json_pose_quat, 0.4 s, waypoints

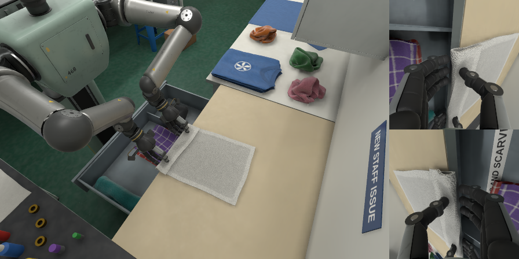R 475 -72 790, 64 3 -77, -77 2 -64, 17, tips 0 -18 145, 23 16 147, 0 16 147, -23 17 146. L 475 102 788, 63 -1 -78, 78 1 63, 16, tips 0 18 144, 23 -16 146, 0 -16 146, -23 -16 146. Base. Camera 832 -359 1592, -32 49 -81, 87 49 -4
{"right": {"position": [0.475, -0.072, 0.790], "rotation": [0.251, -0.662, 0.668, -0.229], "gripper": 0.017, "thumb": [0.000, -0.018, 0.145], "index": [0.023, 0.016, 0.147], "middle": [0.000, 0.016, 0.147], "ring": [-0.023, 0.017, 0.146]}, "left": {"position": [0.475, 0.102, 0.788], "rotation": [0.242, 0.665, 0.668, 0.231], "gripper": 0.016, "thumb": [0.000, 0.018, 0.144], "index": [0.023, -0.016, 0.146], "middle": [0.000, -0.016, 0.146], "ring": [-0.023, -0.016, 0.146]}, "base": [0.000, 0.000, 0.000]}

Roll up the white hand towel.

{"right": {"position": [0.478, -0.072, 0.792], "rotation": [0.241, -0.666, 0.672, -0.219], "gripper": 0.004, "thumb": [0.000, -0.012, 0.145], "index": [0.023, 0.010, 0.147], "middle": [0.000, 0.010, 0.147], "ring": [-0.023, 0.009, 0.146]}, "left": {"position": [0.478, 0.103, 0.790], "rotation": [0.231, 0.669, 0.672, 0.220], "gripper": 0.000, "thumb": [0.000, 0.013, 0.145], "index": [0.023, -0.010, 0.146], "middle": [0.000, -0.011, 0.146], "ring": [-0.023, -0.010, 0.146]}}
